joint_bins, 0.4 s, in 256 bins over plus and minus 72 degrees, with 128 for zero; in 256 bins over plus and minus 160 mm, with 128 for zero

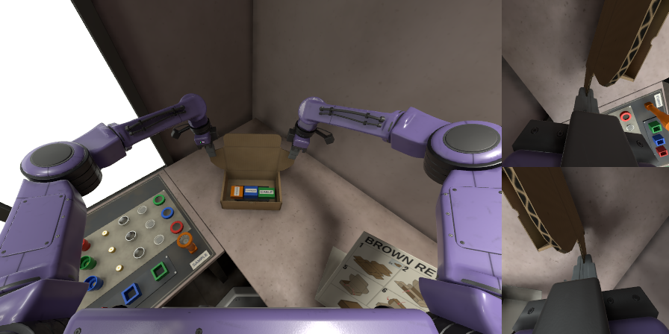R joints 106 27 55 72 -40 -76 -22, 612 -162 190, 3 12 -99, 98 -20 1, 2. L joints 93 27 77 65 -50 -90 -23, 623 153 189, 1 -12 -99, -100 -8 0, 2. Torso joints 787. Base. Head 0 52. Camera 125 0 737, 62 0 -79, 0 -100 0

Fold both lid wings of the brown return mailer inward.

140 131 116 148 115 148 163 0 135 137 120 151 116 143 160 0 128 128 128 128 128 128
